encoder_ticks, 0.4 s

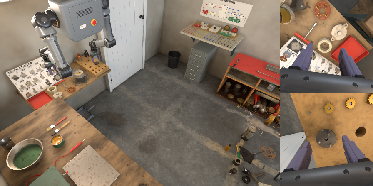R joints -11 2 5 80 -8 -69 4, 329 -283 86, -1 0 -100, 2 100 0, 72. L joints -30 6 -8 124 18 -94 22, 258 237 268, 1 0 -100, -50 86 0, 60. Torso joints 728. Base. Camera -1149 679 1266, 45 -54 -72, -76 -65 1
1923,2068,2107,2958,1958,1259,2094,72,1710,2118,1952,3461,2255,981,2303,60,728,0,0,2048

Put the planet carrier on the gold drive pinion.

1927,2075,2095,2946,1962,1271,2091,72,1685,2075,2030,3489,2240,971,2191,60,728,0,0,2048
